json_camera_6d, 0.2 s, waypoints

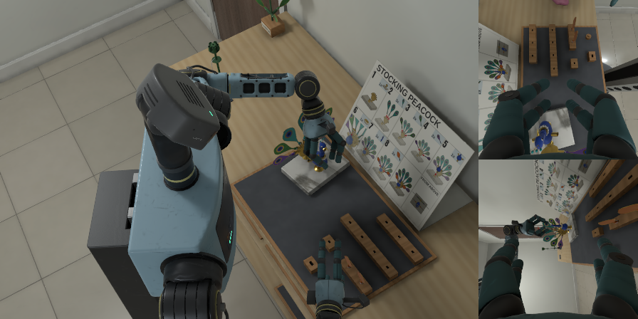R 228 253 1620, 15 -66 74, 17 76 63, 112, tips 19 -66 131, 19 66 131, -19 66 131, -19 -66 131. L 243 0 1805, 30 89 35, -90 39 -21, 24, tips 19 20 131, 19 -20 131, -19 -20 131, -19 20 131. Base. Camera 1669, -14 -61 -78
{"right": {"position": [0.228, 0.253, 1.620], "rotation": [0.974, -0.026, -0.227, 0.168, 0.755, 0.634], "gripper": 0.112, "thumb": [0.019, -0.066, 0.131], "index": [0.019, 0.066, 0.131], "middle": [-0.019, 0.066, 0.131], "ring": [-0.019, -0.066, 0.131]}, "left": {"position": [0.243, 0.000, 1.805], "rotation": [0.322, 0.252, -0.912, -0.897, 0.390, -0.209], "gripper": 0.024, "thumb": [0.019, 0.020, 0.131], "index": [0.019, -0.020, 0.131], "middle": [-0.019, -0.020, 0.131], "ring": [-0.019, 0.020, 0.131]}, "base": [0.000, 0.000, 0.000]}

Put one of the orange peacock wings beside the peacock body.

{"right": {"position": [0.228, 0.253, 1.619], "rotation": [0.974, -0.027, -0.227, 0.168, 0.755, 0.634], "gripper": 0.112, "thumb": [0.019, -0.066, 0.131], "index": [0.019, 0.066, 0.131], "middle": [-0.019, 0.066, 0.131], "ring": [-0.019, -0.066, 0.131]}, "left": {"position": [0.260, 0.066, 1.783], "rotation": [0.258, 0.092, -0.962, -0.885, 0.423, -0.197], "gripper": 0.025, "thumb": [0.019, 0.021, 0.131], "index": [0.019, -0.020, 0.131], "middle": [-0.019, -0.020, 0.131], "ring": [-0.019, 0.019, 0.130]}, "base": [0.000, 0.000, 0.000]}
